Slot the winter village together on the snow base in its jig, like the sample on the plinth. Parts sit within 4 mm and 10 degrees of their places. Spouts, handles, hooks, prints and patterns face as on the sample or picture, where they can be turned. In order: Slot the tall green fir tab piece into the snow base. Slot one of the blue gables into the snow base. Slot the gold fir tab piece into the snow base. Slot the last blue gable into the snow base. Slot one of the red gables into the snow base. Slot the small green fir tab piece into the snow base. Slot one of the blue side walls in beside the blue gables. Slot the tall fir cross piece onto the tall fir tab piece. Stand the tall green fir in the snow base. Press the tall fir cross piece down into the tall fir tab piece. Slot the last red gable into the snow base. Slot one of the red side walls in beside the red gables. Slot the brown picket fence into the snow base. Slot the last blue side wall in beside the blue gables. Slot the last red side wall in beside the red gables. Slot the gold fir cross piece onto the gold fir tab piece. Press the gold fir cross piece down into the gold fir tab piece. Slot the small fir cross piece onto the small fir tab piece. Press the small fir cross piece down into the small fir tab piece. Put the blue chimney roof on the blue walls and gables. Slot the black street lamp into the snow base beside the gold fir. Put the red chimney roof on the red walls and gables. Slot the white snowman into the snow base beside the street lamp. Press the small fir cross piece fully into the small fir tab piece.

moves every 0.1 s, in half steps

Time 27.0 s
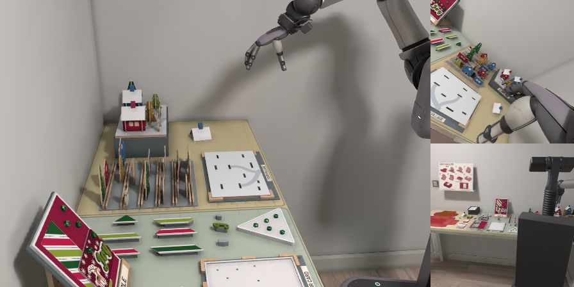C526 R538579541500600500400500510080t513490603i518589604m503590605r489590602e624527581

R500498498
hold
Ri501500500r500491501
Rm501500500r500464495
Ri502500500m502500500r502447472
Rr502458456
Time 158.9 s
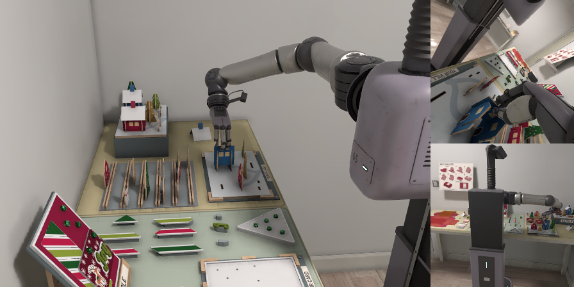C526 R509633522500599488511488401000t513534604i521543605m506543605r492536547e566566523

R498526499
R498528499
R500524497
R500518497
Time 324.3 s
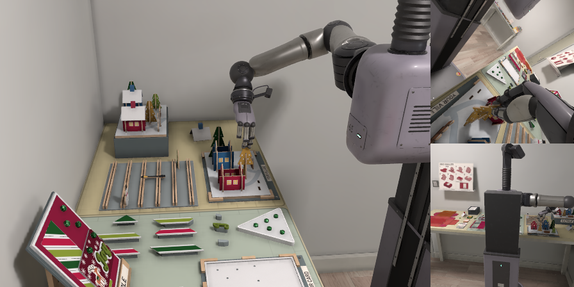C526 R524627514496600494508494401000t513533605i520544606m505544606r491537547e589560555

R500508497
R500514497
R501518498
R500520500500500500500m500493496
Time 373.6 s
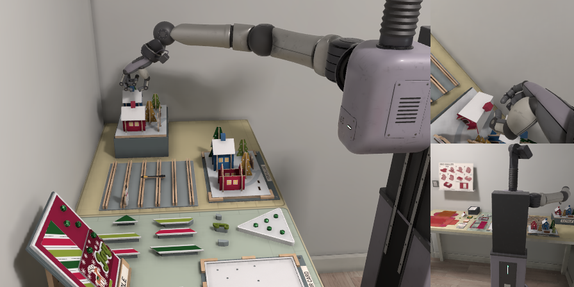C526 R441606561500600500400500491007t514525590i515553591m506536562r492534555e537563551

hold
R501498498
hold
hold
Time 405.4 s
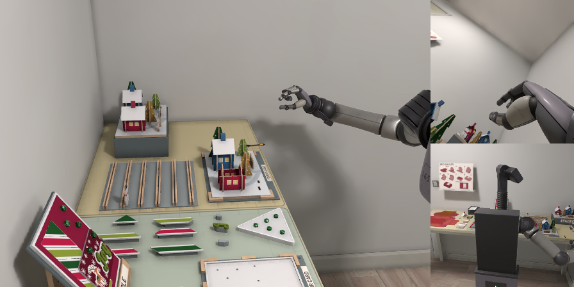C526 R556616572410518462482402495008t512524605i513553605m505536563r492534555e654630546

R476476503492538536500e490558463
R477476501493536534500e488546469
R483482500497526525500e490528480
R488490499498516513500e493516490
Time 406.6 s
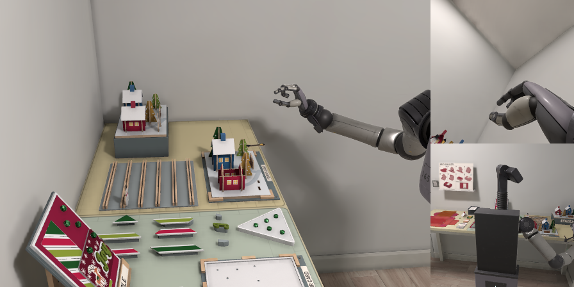C526 R552613574402500480499400501008t512524605i513553605m505536563r492534555e653638540

R500570497e499496504
R500600497e494494508
R501610498e487492511
R500614500e478492514
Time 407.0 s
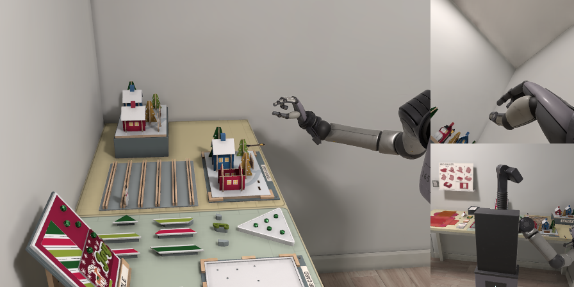C526 R552625573402500480500400501008t512524605i513553605m505536563r492534555e652638541

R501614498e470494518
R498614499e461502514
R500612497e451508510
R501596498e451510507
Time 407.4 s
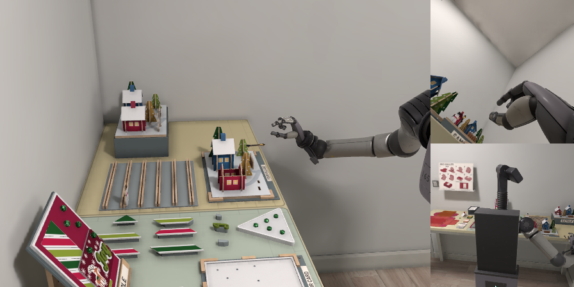C526 R552643574402500480500400501008t512524605i513553605m505536563r492534555e647638543

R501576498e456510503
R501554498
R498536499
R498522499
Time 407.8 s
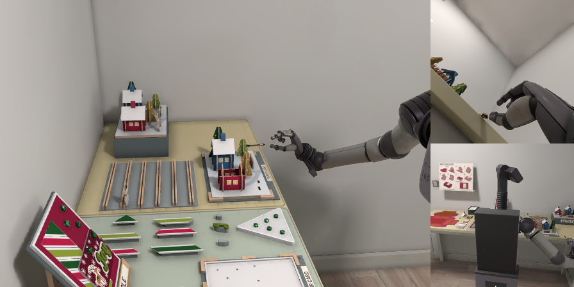C526 R552654574402500480500400501008t512524605i513553605m505536563r492534555e641639543

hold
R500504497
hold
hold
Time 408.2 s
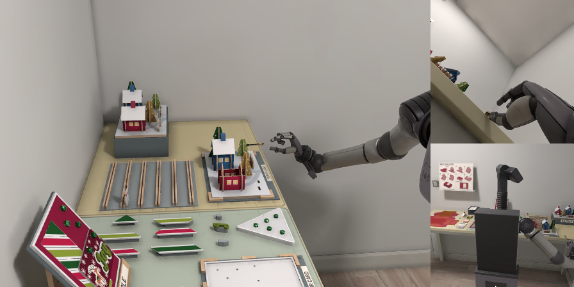C526 R552655574402500480499400501008t512524605i513553605m505536563r492534555e640640542

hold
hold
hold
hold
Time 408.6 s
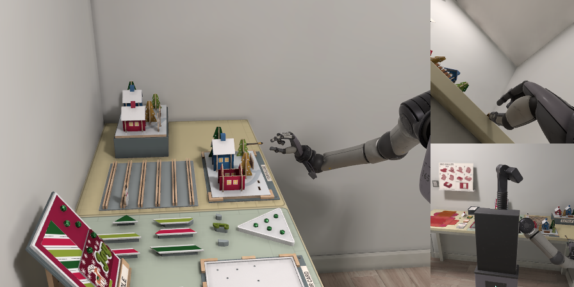C526 R552655574402500480499400501008t512524605i513553605m505536563r492534555e640640542

R500498500
hold
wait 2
R493498507502500501500
R488496513
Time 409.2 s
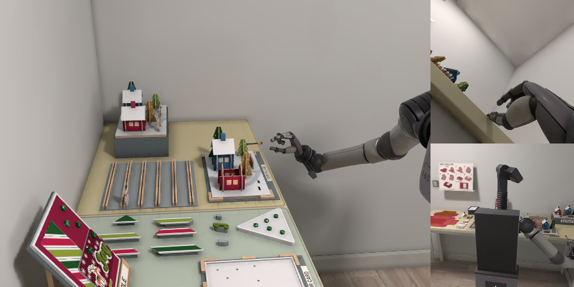C526 R552655574402500480499400501008t512524605i513553605m505536563r492534555e640640542

R480496518
R477496515502500501500
R474498509
R473498500
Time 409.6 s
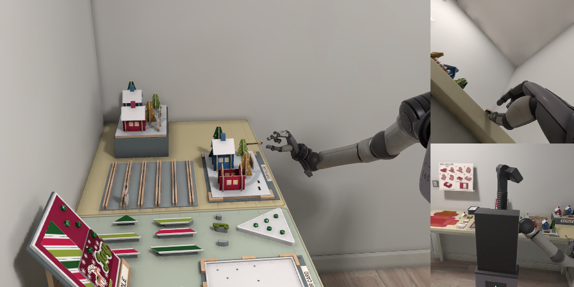C526 R549655577402500480500400500008t512524605i513553605m505536563r492534555e634640543

R473498496
R477498494
R483498496
hold
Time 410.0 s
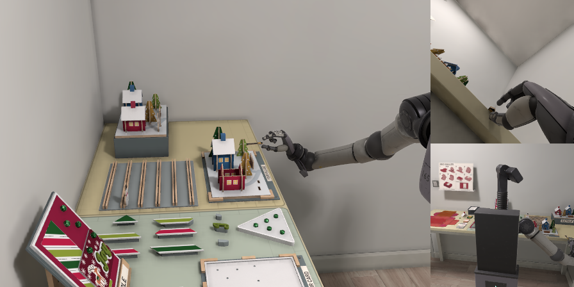C526 R545655576402500480500400500008t512524605i513553605m505536563r492534555e631640543

hold
hold
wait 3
R498500496
R495500494
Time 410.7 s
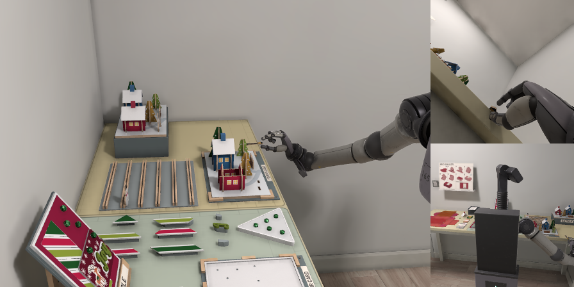C526 R545655576402500480500400500008t512524605i513553605m505536563r492534555e630640543

hold
R495498494
hold
hold
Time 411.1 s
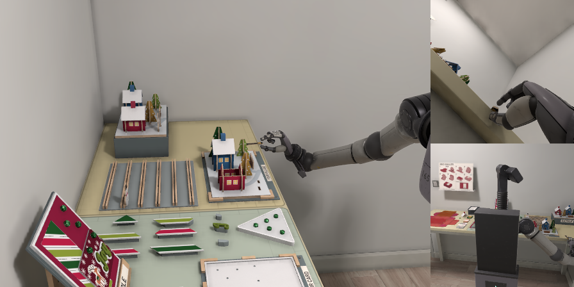C526 R544655575402500480500400500008t512524605i513553605m505536563r492534555e630641542

hold
R498498499t500505500i500497500
Rt500506500i500496500
Rt500506500
Rt500505500i500496500
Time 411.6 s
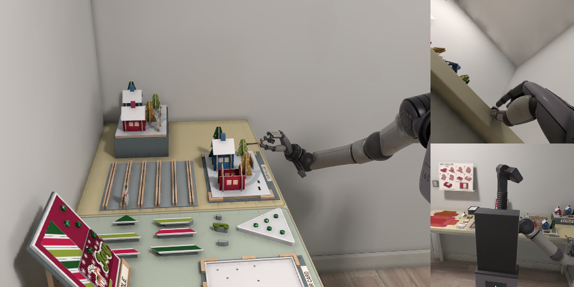C526 R544655576402500480500400500000t512530605i513550605m505536563r492534555e630641542

Rt500505500i500496500
Rt500505500i500496500
Rt500505500i500496500
Rt500502499i500498499
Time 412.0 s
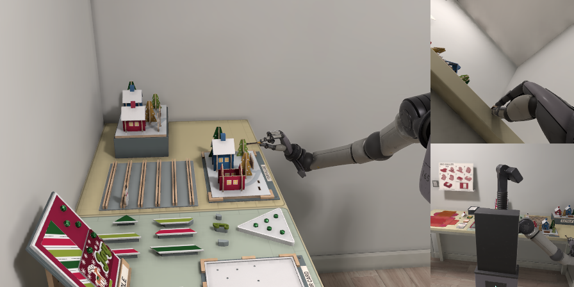C526 R544655576402500480500400500000t512534605i513547606m505536563r492534555e630641542

Rt501503499i501497499m500500498r500500499
Rr500500498
Rm500500498
Rt500503499m500500498r500500498
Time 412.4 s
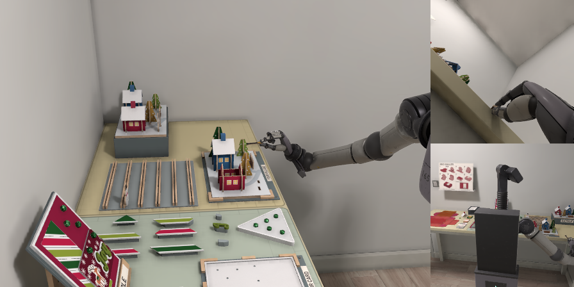C526 R544655576402500480500400500000t513534605i514547606m505536561r492534553e630641542

hold
hold
R501498498
R501494498
R501492498
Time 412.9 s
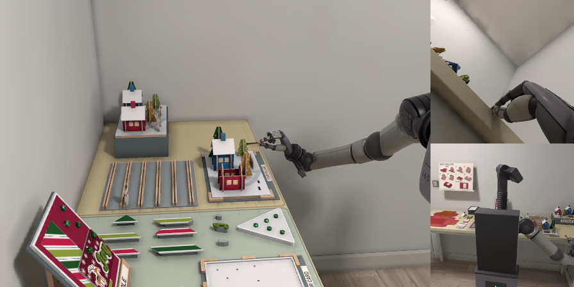C526 R544655576402500480500400500000t513534605i514547606m505536559r492534552e630641542

R501488498
R501484498
R500476497
R500470497
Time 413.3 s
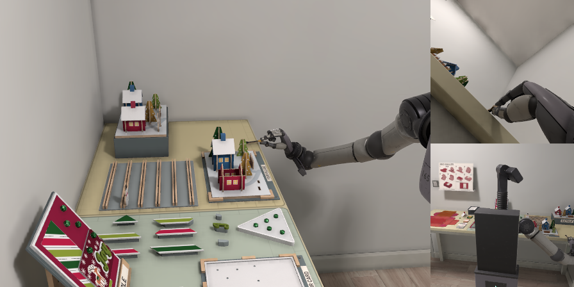C526 R544653576402500480500400500000t513534605i514547606m505536559r492534552e632640543

R500466497
R501464498
R501462498
R500464497
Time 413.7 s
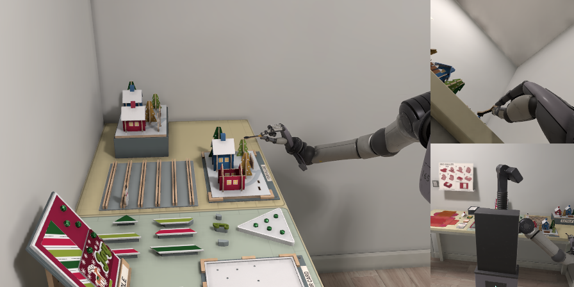C526 R544648576402500480500400500000t513534605i514547606m505536559r492534552e636638544

R500466497
R500472497
R500480497
hold
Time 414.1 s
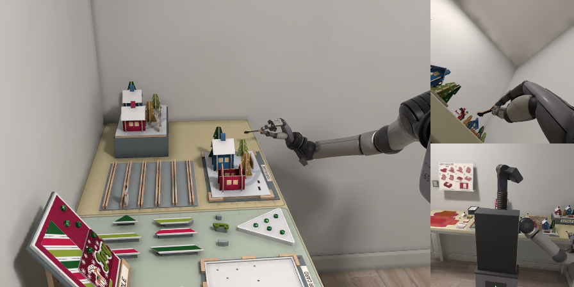C526 R544643575402500480500400500000t513534605i514547606m505536559r492534552e638636545

R501492498
hold
hold
hold
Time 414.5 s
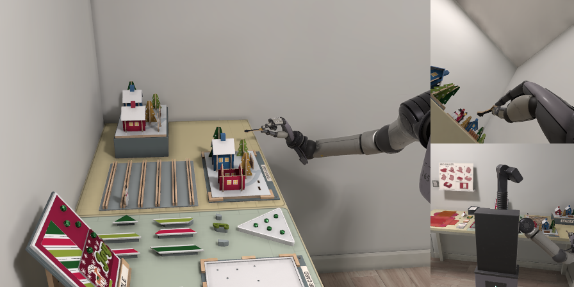C526 R544642576402500480500400500000t513534605i514547606m505536559r492534552e639636546

hold
R498496499
R498486499e497486500
R498468499e497468500
R500450497e499450502
R500434497t502502499i500497499e503440502
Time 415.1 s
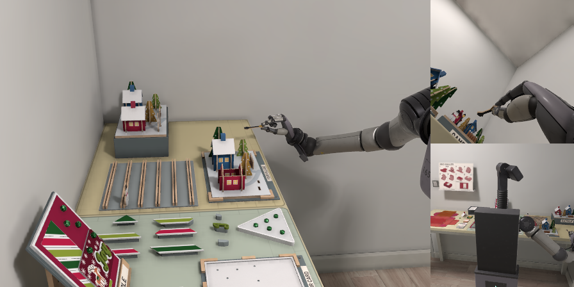C526 R544638576402500480500400500000t512534605i514547606m505536559r492534552e639632546

R500430497e505438503
R500434497e503442502
R501440498e502444501
R500442497e498446499
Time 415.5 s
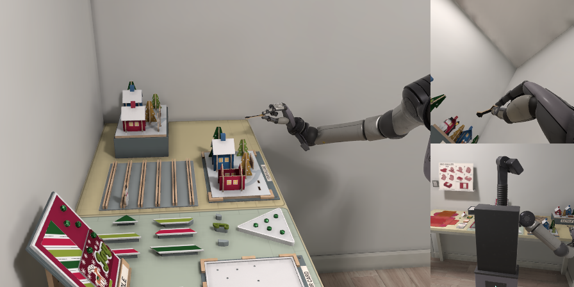C526 R544628576402500480500400500000t514534605i514546605m505536559r492534552e640623546

R500442497e498444499
R500442497t499503499i500498499e498444499
R500442497e497444500
R501448498e496446499
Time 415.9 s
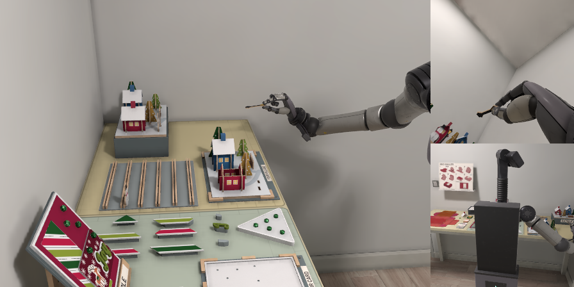C526 R544619576402500480500400500000t513534604i514546605m505536559r492534552e640614546

R501458498e491450499
hold
hold
hold
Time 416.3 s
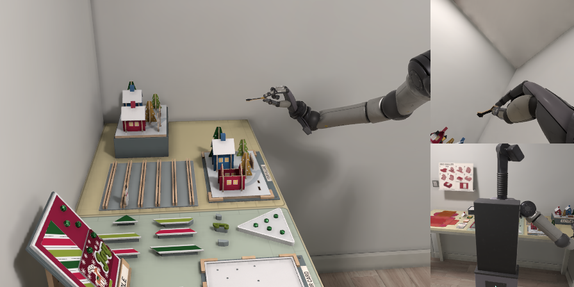C526 R544615576402500480500400500000t513534604i514547605m505536559r492534552e639608546

hold
R500494497
R500486497t501504499i501496499m500500499
R500480497r500501499
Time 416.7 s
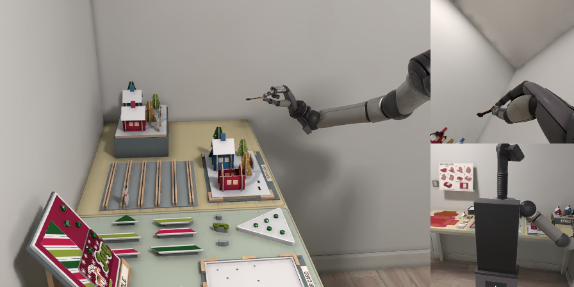C526 R544614576402500480500400500000t513534604i514546605m505537559r492534552e639608546

R500482497m500500498
hold
hold
hold
hold
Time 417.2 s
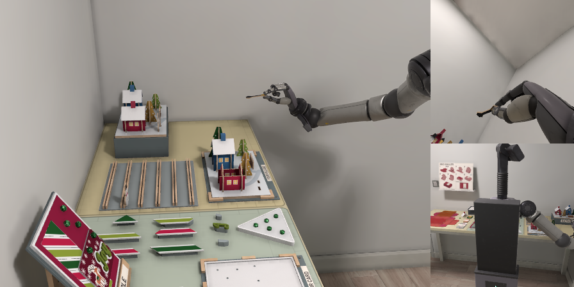C526 R544612575402500480500400500000t513534604i514546605m505537557r492535552e640607546

B501502500
B501510500
B502522500
B503534500
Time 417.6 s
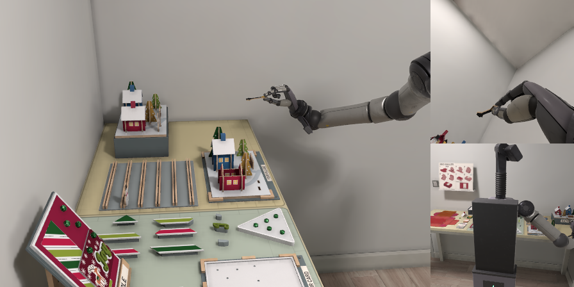C526 R544612570402500480500400500000t513534604i514546605m505537557r492535552e640607542

B505544500
B505552500
B506559500
B506564500
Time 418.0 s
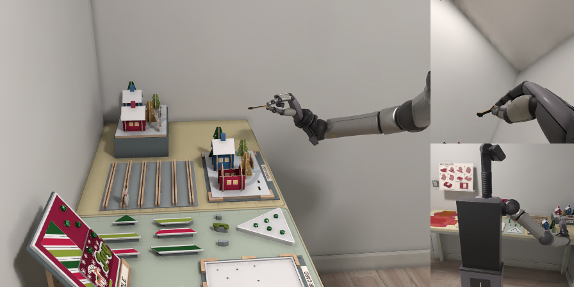C526 R544612547402500480500400500000t513534604i514546605m505537557r492535552e640607521

B507567500
B507567501
R498498499 B507566501
B506563500
